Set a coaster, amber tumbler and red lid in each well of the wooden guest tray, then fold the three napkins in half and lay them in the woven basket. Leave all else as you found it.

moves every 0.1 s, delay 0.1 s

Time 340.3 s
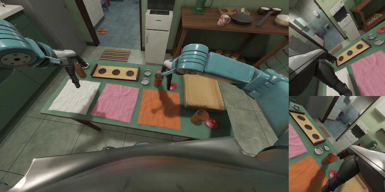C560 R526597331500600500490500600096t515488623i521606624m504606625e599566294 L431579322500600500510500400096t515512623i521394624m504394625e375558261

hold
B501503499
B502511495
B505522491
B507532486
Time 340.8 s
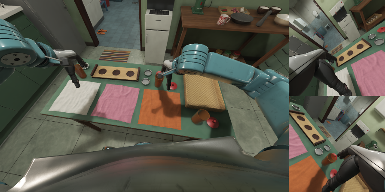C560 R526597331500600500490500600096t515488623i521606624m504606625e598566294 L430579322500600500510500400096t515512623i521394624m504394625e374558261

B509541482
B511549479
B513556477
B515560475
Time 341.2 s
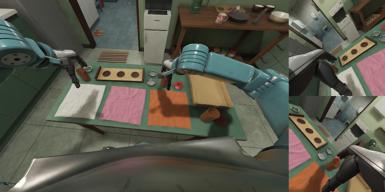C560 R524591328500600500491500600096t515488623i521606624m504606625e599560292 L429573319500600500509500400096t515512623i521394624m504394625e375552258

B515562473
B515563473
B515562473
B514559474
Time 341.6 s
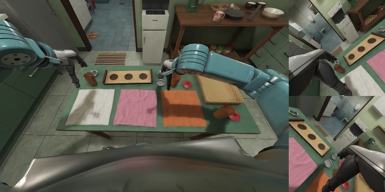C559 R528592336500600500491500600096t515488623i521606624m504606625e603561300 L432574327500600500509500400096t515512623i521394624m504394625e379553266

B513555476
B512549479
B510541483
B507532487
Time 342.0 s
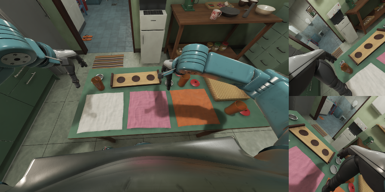C559 R525595332500600500491500600096t515488623i521606624m504606625e600564295 L430578323500600500509500400096t515512623i521394624m504394625e376556262

B504522491
B502511495
hold
hold
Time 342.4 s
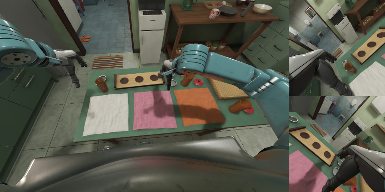C560 R528595330500600500490500600096t515488623i521606624m504606625e602564293 L433577321500600500509500400096t515512623i521394624m504394625e378556261

hold
hold
hold
hold
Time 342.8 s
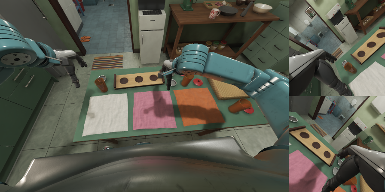C560 R528595330500600500490500600096t515488623i521606624m504606625e601564293 L433577321500600500509500400096t515512623i521394624m504394625e377556261

hold
R502502503t500505501i500495501m500494500
R506505507t500511501i500489501m500489500
R511510513t500511501i500488501m500488500
R515515518500499500500t500506500i500495500m500495500
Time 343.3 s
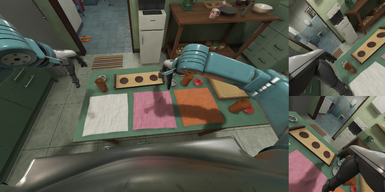C560 R529596331500600500490500600096t515491624i521602625m504603625e602564293 L433577321500600500509500400096t515512623i521394624m504394625e377556261

R520519524500497500500t500504500i500497500m500495500
R522521527500496500500t500508501i500496500m500497500
R523522528501496500500t500502500i500499500m500498500
R523523528501495500500t500506500i500497500m500498500
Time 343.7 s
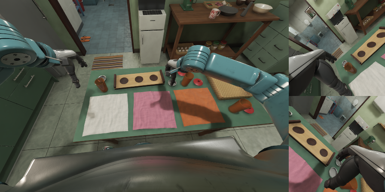C560 R537603341500600499487501599076t515501625i521592626m504593625e608564288 L433577321500600500509500400096t515512623i521394624m504394625e377556261

R523524527500495500500t500498500i500501500m500499500
R521526525500495501500t500498500
R518528521501496500500i500501500
R514530516501497500500
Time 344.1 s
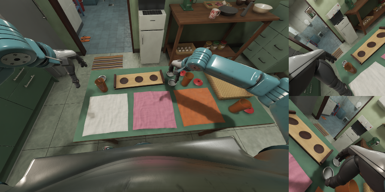C560 R547614352500600499480501598074t515503625i521592626m504592625e611565285 L433577321500600500509500400096t515512623i521394624m504394625e377556261

R508528510
R503524505e497505500
R501517501e498503500
R500509500
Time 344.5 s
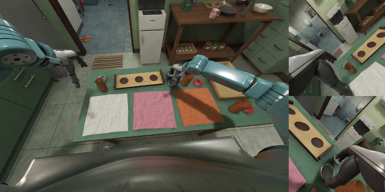C560 R551624357500600500477500597075t515502625i521592626m504592625e610568284 L433577321500600500509500400096t515512623i521394624m504394625e377556261

R499504500
R500501500
hold
hold
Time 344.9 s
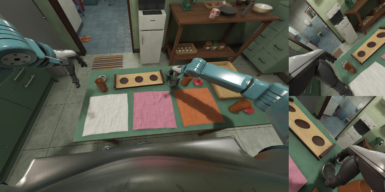C560 R551628357500600500477500597075t515502625i521592626m504592625e609568284 L433577321500600500509500400096t515512623i521394624m504394625e377556261

R500500500
R500502500
R500505500
R500506500
R500506500500499500500
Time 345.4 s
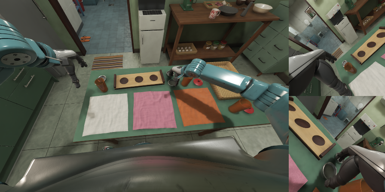C560 R551629357500600500477500597075t515502625i521592626m504592625e609569284 L433577321500600500509500400096t515512623i521394624m504394625e377556261

R500506500
R500506500
R500506500
R500506500
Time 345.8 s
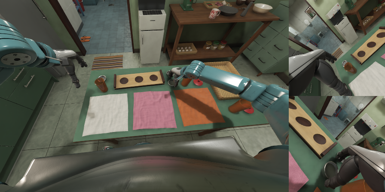C560 R551632357500600500476500597075t515502625i521592626m504592625e609570283 L433577321500600500509500400096t515512623i521394624m504394625e377556261

R500506500
R500506500
R499506500
R499506500
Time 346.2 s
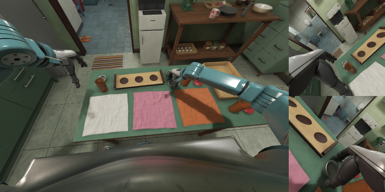C560 R551634357500600500476500597075t515502625i521592626m504592625e608571283 L433577321500600500509500400096t515512623i521394624m504394625e377556261

R500505500499500500500
R501504500
hold
hold
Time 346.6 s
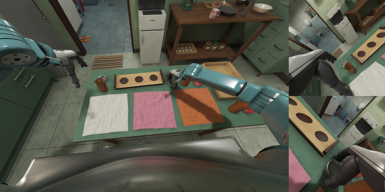C560 R551636357500600499476501597075t515502625i521592626m504592625e608572283 L433577321500600500509500400096t515512623i521394624m504394625e377556261

hold
Rt500503500i500496500m500495500
hold
Rt500503500i500496500m500495500
Rt500503500i500496500m500495500
Rt500503500i500496500m500495500
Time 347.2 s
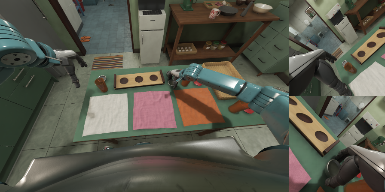C560 R551636357500600499476501597068t515505625i521588626m504587625e608572283 L433577321500600500509500400096t515512623i521394624m504394625e377556261

Rt500503500i500496500m500495500
Rt500503500i500496500m500495500
Rt500504500i500496500m500495500
Ri500495500m500495500
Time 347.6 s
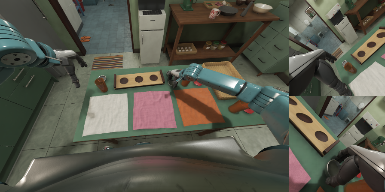C560 R551636357500600499476501597061t515507625i521584626m504582625e608572283 L433577321500600500509500400096t515512623i521394624m504394625e377556261

Rt500499500i500495500m500499500
Ri500495500
Rt499500500i500499500m500499500
Rt500507500i500498500m500497500
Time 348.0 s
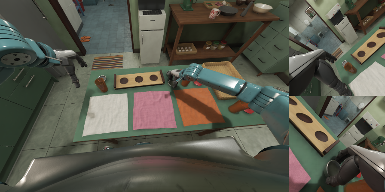C560 R551636357500600499476500597057t515507625i521578626m504579626e608572283 L433577321500600500509500400096t515512623i521394624m504394625e377556261

Rt501513499i500495499m500496499
Rt501515499i500493499m500495499
hold
Rt501514499i500491499m500493499
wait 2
R500498500
R500495500
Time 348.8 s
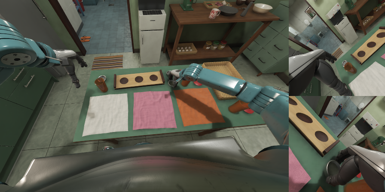C560 R551636357500600499476500597053t516510625i521578625m504578626e608572283 L433577321500600500509500400096t515512623i521394624m504394625e377556261

R500490500
R500486500
R499480500
R497476501500499500500
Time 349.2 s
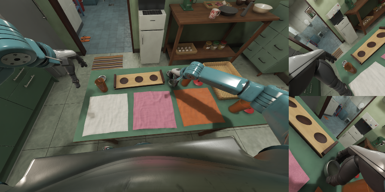C560 R551633357500600499476501597053t516510625i521577625m504578626e608570283 L433577321500600500509500400096t515512623i521394624m504394625e377556261

R493474503500498500500
R487476505500497500500
R480482507500497500500
R475490509500497500500
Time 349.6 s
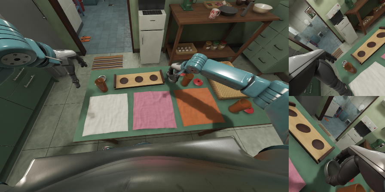C560 R548622358500600500474500597053t516510625i521577625m504578626e608567286 L433577321500600500509500400096t515512623i521394624m504394625e377556261

R472496510500497500500
R471498511501497500500
R471500510501497500500e478500515
R471500510500497500500
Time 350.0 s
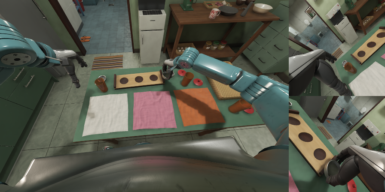C560 R536620362500600500470500595053t516510625i521577625m504578626e600568292 L433577321500600500509500400096t515512623i521394624m504394625e377556261

R472500511500497500500
R472502510500497500500
R475507509501497500500
R480511507
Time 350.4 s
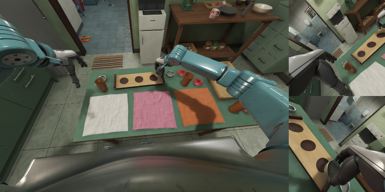C560 R524620367500600500465500594053t516510625i521577625m504578626e590569298 L433577321500600500509500400096t515512623i521394624m504394625e377556261

R486514505500499500500
R492516503
R497515501
R499512500
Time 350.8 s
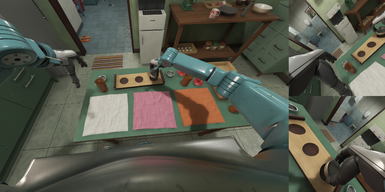C560 R518626369500600500463500593053t516510625i521577625m504578626e582571300 L433577321500600500509500400096t515512623i521394624m504394625e377556261

R500507500
R500504500
hold
R500501500
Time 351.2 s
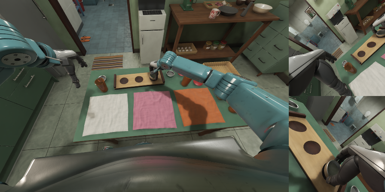C560 R518630369500600500463500593053t516510625i521577625m504578626e581573299 L433577321500600500509500400096t515512623i521394624m504394625e377556261

hold
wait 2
R500502500
R500504500
R500506500
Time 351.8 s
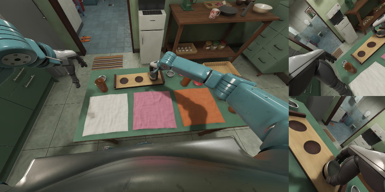C560 R518630369500600500463500593053t516510625i521577625m504578626e581573299 L433577321500600500509500400096t515512623i521394624m504394625e377556261

R500506500
R500505500
R500504500
R500503500
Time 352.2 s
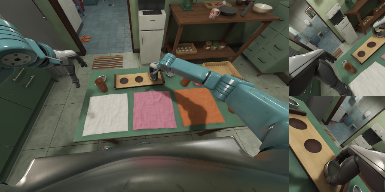C560 R518632369500600500463500593053t516510625i521577625m504578626e581574298 L433577321500600500509500400096t515512623i521394624m504394625e377556261

R500502500
R500501500
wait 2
Rt500508499i499495499m500496499
Rt500501500i500499500m500499500
Rt500499500i500501500m500501500
Rt500499500i500502500m500502500
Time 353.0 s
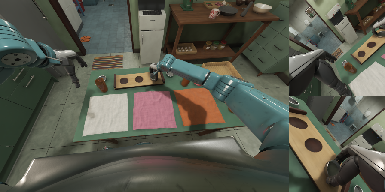C560 R518634369500600500463500593055t516508624i521578625m504578626e580574298 L433577321500600500509500400096t515512623i521394624m504394625e377556261

Rt500499500i500503500m500503500
Rt500498500i500503500m500503500
Rt500493500i500510500m500510500
Rt500492500i500511500m500511500
Rt500495500
Rt500499500
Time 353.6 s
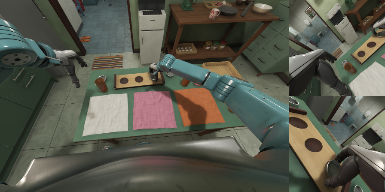C560 R518634369500600500463500593071t515502625i521588626m504588626e580574298 L433577321500600500509500400096t515512623i521394624m504394625e377556261

Rt500501500
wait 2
R500498500
R500494500
R500488500
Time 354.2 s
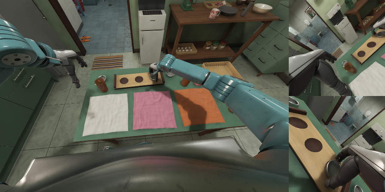C560 R518634369500600500463500593075t515501624i521591625m504592626e580574298 L433577321500600500509500400096t515512623i521394624m504394625e377556261

R501483501
R505478502500501500500
R511476503500502500500
R520480506500503500500e515488501
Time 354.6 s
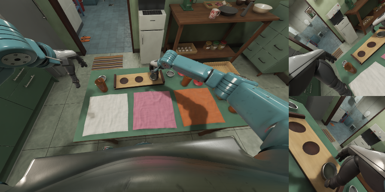C560 R518628370500600500464500593075t515501624i521591625m504592626e582572299 L433577321500600500509500400096t515512623i521394624m504394625e377556261

R527488509500504500500e517490499
R532495511500505500500e516494497
R532499511500505500500e514496496
R533500511500506500500
